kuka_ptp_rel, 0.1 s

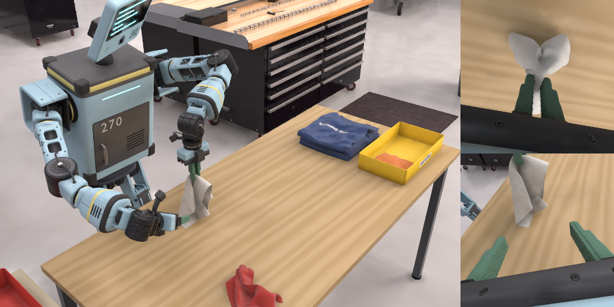R joints 86 28 -86 44 -36 90 -108, 545 -159 189, -32 81 -49, 91 41 8, 90. L joints 118 16 -115 97 105 -69 72, 437 47 201, 1 1 -100, 6 100 1, 11. Torso joints 505. Base. Camera 1522 -909 1138, -59 62 -51, 73 68 -2

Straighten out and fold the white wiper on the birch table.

R: PTP_REL {A1 -0.92, A2 -4.00, A3 0.72, A4 -8.21, A5 1.58, A6 4.31, A7 -1.40}
L: PTP_REL {A1 -0.01, A2 0.06, A3 -0.01, A4 0.01, A5 -0.01, A6 0.02, A7 -0.05}
L: GRIP(5.5)
